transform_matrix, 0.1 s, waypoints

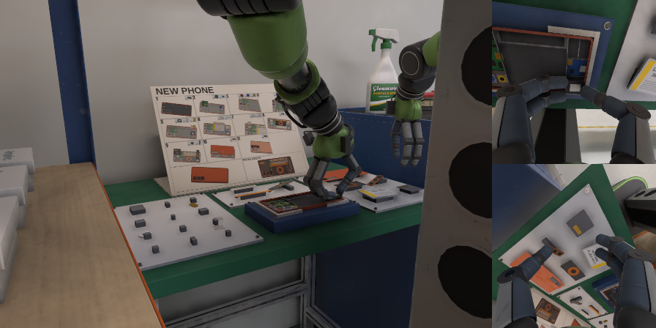R 298 -292 87, 0 0 -100, -87 50 0, 65, tips 0 -42 146, 12 40 147, -12 40 147. L 271 -61 31, 0 -7 -100, 0 -100 7, 16, tips 0 16 129, 12 -16 130, -12 -16 130. Base. Camera -282 428 271, 87 -44 -23, -46 -89 -2
right matrix: -0.501 -0.866 0.002 0.298 -0.866 0.501 0.000 -0.292 -0.001 -0.001 -1.000 0.087; gripper: 0.065; thumb: 0.000 -0.042 0.146; index: 0.012 0.040 0.147; middle: -0.012 0.040 0.147
left matrix: 1.000 0.002 0.000 0.271 0.002 -0.998 -0.068 -0.061 0.000 0.068 -0.998 0.031; gripper: 0.016; thumb: 0.000 0.016 0.129; index: 0.012 -0.016 0.130; middle: -0.012 -0.016 0.130
base: 0.000 0.000 0.000

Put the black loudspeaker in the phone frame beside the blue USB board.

right matrix: -0.504 -0.864 0.002 0.298 -0.864 0.504 0.000 -0.292 -0.001 -0.002 -1.000 0.087; middle: -0.012 0.040 0.146
left matrix: 1.000 0.002 0.000 0.271 0.002 -0.998 -0.068 -0.061 0.000 0.068 -0.998 0.028; gripper: 0.013; thumb: 0.000 0.016 0.128; index: 0.012 -0.015 0.130; middle: -0.012 -0.015 0.130
base: 0.001 0.000 0.000
